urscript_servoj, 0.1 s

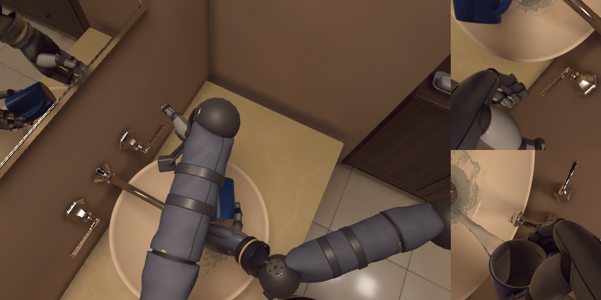R joints 87 -10 -102 83 -154 60 -171, 566 222 1061, 84 -18 -51, 12 98 -14, 72, tips 16 -3 124, 21 84 125, 4 83 125, -13 94 122, -28 100 105. L joints 98 25 -90 58 71 -79 -116, 762 260 1174, 82 40 -41, 32 27 91, 62, tips 15 -8 124, 21 -85 125, 4 -86 125, -12 -87 121, -28 -88 109. Torso joints 771. Camera 417 266 1784, 37 -14 -92, -30 -95 3
servoj([1.5196, -0.1701, -1.7764, 1.4411, -2.6885, 1.0437, -2.9827]) # right
rq_move(64) # right
set_thumb([0.016, -0.003, 0.124]) # right
set_index([0.021, 0.084, 0.125]) # right
set_middle([0.004, 0.083, 0.125]) # right
set_ring([-0.013, 0.094, 0.122]) # right
set_little([-0.028, 0.100, 0.105]) # right
servoj([1.7053, 0.4413, -1.5652, 1.0137, 1.2390, -1.3744, -2.0264]) # left
rq_move(89) # left
set_thumb([0.015, -0.008, 0.124]) # left
set_index([0.021, -0.085, 0.125]) # left
set_middle([0.004, -0.086, 0.125]) # left
set_ring([-0.012, -0.087, 0.121]) # left
set_little([-0.028, -0.088, 0.109]) # left
set_torso([0.771])

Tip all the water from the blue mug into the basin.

servoj([1.5018, -0.1638, -1.7752, 1.4599, -2.7458, 1.0498, -2.9996]) # right
rq_move(104) # right
set_thumb([0.011, 0.035, 0.121]) # right
set_index([0.021, 0.067, 0.124]) # right
set_middle([0.004, 0.075, 0.124]) # right
set_ring([-0.013, 0.089, 0.123]) # right
set_little([-0.028, 0.099, 0.105]) # right
servoj([1.7062, 0.4416, -1.5649, 1.0142, 1.2391, -1.3753, -2.0264]) # left
set_index([0.020, -0.086, 0.125]) # left
set_ring([-0.012, -0.086, 0.121]) # left
set_little([-0.027, -0.087, 0.109]) # left
